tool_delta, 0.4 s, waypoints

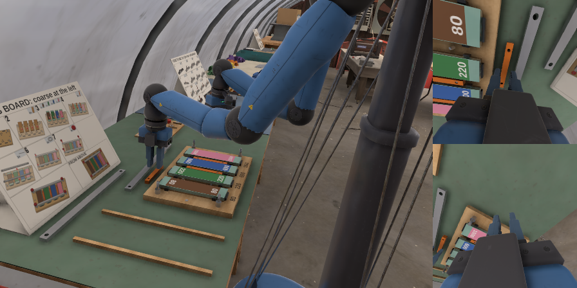R 38 436 1236, -2 100 1, 85 1 52, 22. L -155 487 973, 0 100 0, -97 0 24, 22. Base. Camera 530, 3 38 92, 100 -9 0

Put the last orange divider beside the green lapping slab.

R500500500500500500499 L504499522 B500500500
